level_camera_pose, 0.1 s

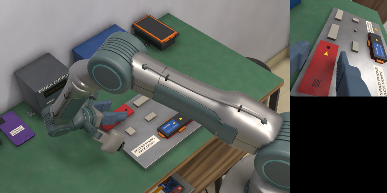R -171 1124 1031, 64 56 53, 66 -4 -75, 58. Camera 1173, -6 71 70, 100 9 0
R457781508564556553566496425058

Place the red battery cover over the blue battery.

R457783508564556553566496425058
